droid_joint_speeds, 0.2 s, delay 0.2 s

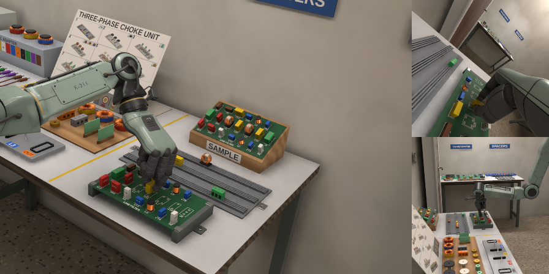R joints -24 11 87 -41 -104 80, 542 55 63, -11 -10 -99, 39 -92 5, 0, tips 20 42 148, 22 68 150, 8 54 76, -13 51 67. Torso joints 747. Base. Camera 213 -753 628, 44 78 -45, 89 -43 12

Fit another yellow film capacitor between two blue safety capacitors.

[0.00, 0.01, -0.06, 0.01, 0.04, 0.03, 1.00, 0.005, 0.002, 0.002, 0.000, 0.000, 0.000, 0.000, 0.000, 0.000, 0.000, 0.000, 0.000, 0.000, 0.000, 0.000, 0.00]
